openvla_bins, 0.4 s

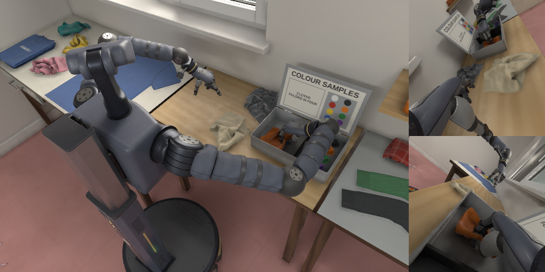R 351 25 1235, -7 54 84, -76 -57 31, 0, tips 17 42 122, 23 58 125, 7 58 125, -10 43 56, -22 42 51. L 15 -202 1363, 11 66 74, -98 -5 19, 72, tips 15 12 123, 15 -106 124, 6 -43 74, -10 -40 66, -21 -39 59. Base. Camera 1006, -11 -66 -75

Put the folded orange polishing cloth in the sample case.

129 128 128 127 129 127 0 128 128 128 128 127 128 128 128 128 128 128 128 128 128 128 128 128 128 128 128 128 191 128 128 128 128 128 128 128 128 128 128 128 128 128 128 128 128 128 128
